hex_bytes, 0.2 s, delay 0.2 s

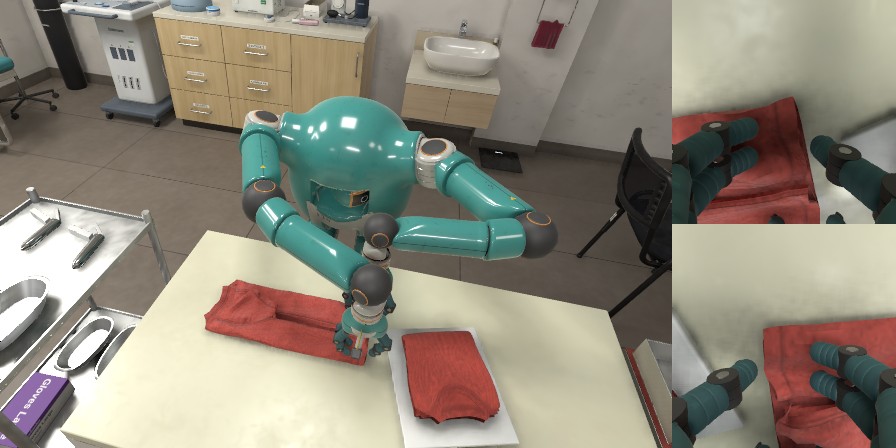R 93 753 481, 2 99 10, -98 -1 22, 37, tips 0 -28 146, 12 26 147, -12 26 147. L 112 751 579, -2 100 -9, 89 -2 -45, 37, tips 0 28 146, 12 -26 147, -12 -26 147. Base. Camera 1545, 3 64 76, 100 -5 0

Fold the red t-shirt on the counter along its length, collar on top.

801800807800800800B4F800800800800800800800800800800800800800800800B5C800800800800800800800800800800800800
